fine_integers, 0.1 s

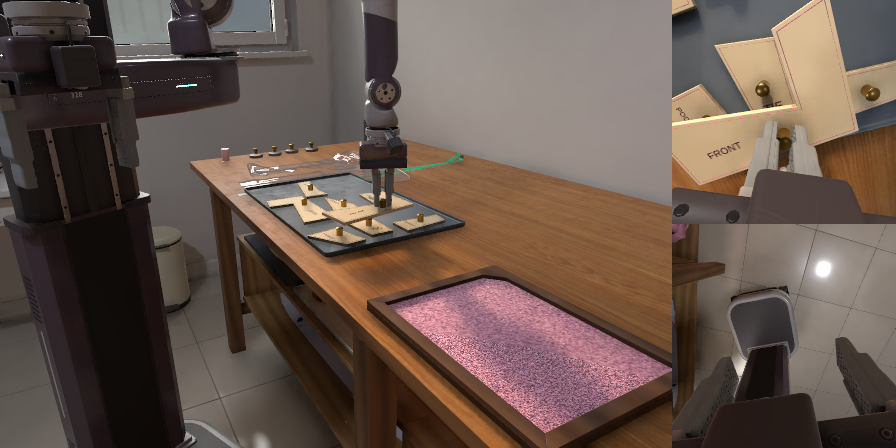R 304 -172 276, 0 0 -100, 0 -100 0, 94. L 275 435 78, 0 1 -100, 79 62 0, 14. Base. Camera 820 -386 380, -60 73 -34, 78 63 -3
30371,-17250,27641,31389,-3,-30,9400,27539,43452,7813,-13722,-28236,-90,1405,0,0,0

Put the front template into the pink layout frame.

30350,-17288,27632,31415,-1,-19,9400,31709,39236,7801,-16831,-26503,-72,0,13,-1,-6
